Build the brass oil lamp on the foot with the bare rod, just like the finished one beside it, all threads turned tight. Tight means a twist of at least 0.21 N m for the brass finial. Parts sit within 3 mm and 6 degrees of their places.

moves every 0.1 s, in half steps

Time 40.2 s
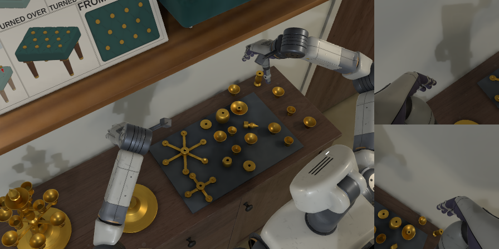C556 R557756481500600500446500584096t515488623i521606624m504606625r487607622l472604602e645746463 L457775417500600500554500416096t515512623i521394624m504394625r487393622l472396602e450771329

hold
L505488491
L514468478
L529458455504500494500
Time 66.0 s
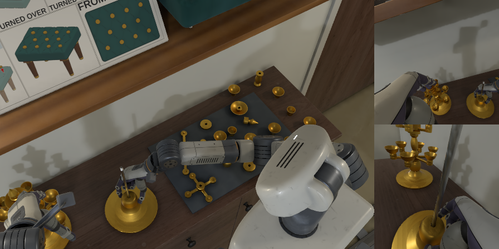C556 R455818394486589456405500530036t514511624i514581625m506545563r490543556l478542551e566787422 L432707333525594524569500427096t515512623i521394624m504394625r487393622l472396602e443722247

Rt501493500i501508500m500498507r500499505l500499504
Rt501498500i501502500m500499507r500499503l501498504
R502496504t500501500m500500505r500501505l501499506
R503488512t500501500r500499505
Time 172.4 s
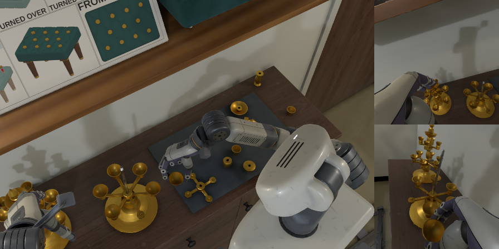C556 R490791398494591460401500515036t515520624i524571626m506570625r490542556l478542551e587788429 L432707333525594523569500427096t515512623i521394624m504394625r487393622l472396602e444721247

R401478436500498500500
R404480437500498500500
R423500450e426478493
R452530470501498502500e472486502
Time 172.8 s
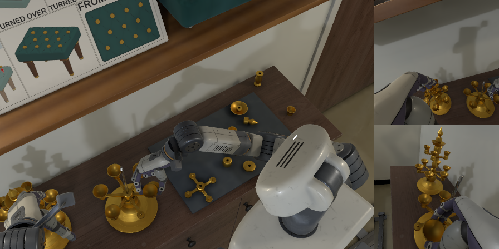C556 R472788386495591460401501513036t515520624i524571626m506570625r490542556l478542551e566785425 L432707333525594523569500427096t515512623i521394624m504394625r487393622l472396602e444721247

R482544491501498502500
R500530500
hold
hold
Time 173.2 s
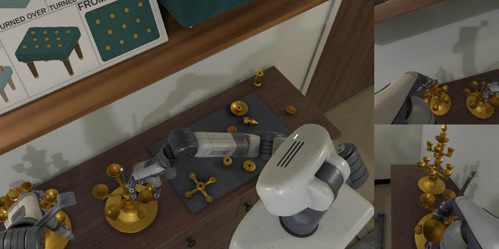C556 R469793385495592460401500512036t515520624i524571626m506570625r490542556l478542551e567785425 L432707333525594524569500427096t515512623i521394624m504394625r487393622l472396602e444721247

Rm500496499r500501500
hold
R496500497
R494502492
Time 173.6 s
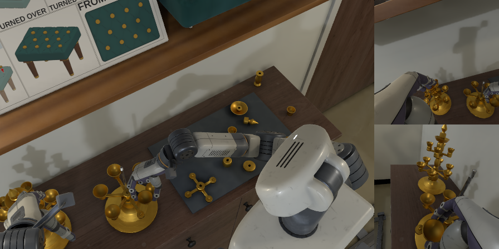C556 R469794384495592460401500512036t515520624i524571626m506570625r490543556l478542551e567786425 L432707333525594524569500427096t515512623i521394624m504394625r487393622l472396602e444721246

R489508481498500501500
R485512474
R483516468497500499500
R483514468497500499500
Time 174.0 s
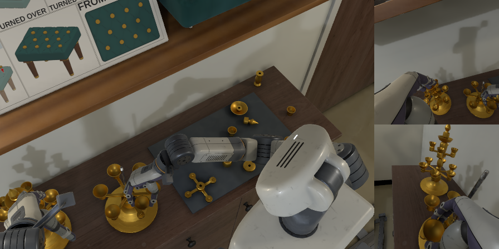C556 R466796380495591459401500512036t515520624i524571626m506570625r490543556l478542551e565787422 L432707333525594524569500427096t515512623i521394624m504394625r487393622l472396602e444721247

R488514475
R494512487
R497512495
R499512498
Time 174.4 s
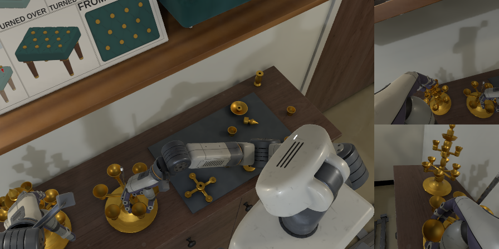C556 R465798376495591458401500512036t515520624i524571626m506570625r490543556l478542551e563788420 L432707333525594524569500427096t515512623i521394624m504394625r487393622l472396602e444721247

R500512500
R500508500
hold
R500502500
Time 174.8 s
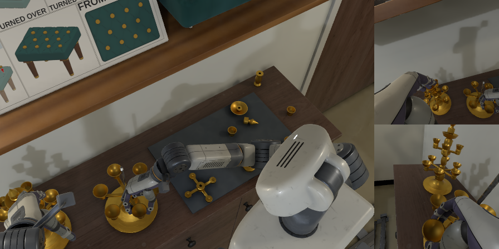C556 R465800376495591458401500512036t515520624i524571626m506569625r490543556l478542551e564788419 L432707333525594524569500427096t515512623i521394624m504394625r487393622l472396602e444721247

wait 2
Rt500506499i500497499m500498500
Rt500499500i500501500m500501500
Rt500498500i500502500m500502500
Rt500496500i500504500m500505500
